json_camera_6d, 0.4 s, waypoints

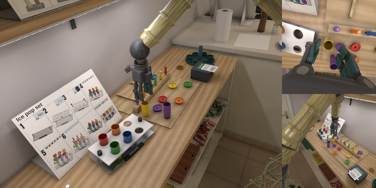R 14 -1 1057, 8 81 58, 66 -48 58, 56. Base. Camera 1616, -8 -81 -58
{"arm": {"position": [0.014, -0.001, 1.057], "rotation": [-0.751, -0.329, 0.573, 0.655, -0.480, 0.583], "gripper": 0.056}, "base": [0.000, 0.000, 0.000]}

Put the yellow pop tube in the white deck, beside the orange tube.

{"arm": {"position": [0.020, 0.057, 1.096], "rotation": [-0.751, -0.330, 0.572, 0.655, -0.481, 0.583], "gripper": 0.056}, "base": [0.000, 0.000, 0.000]}
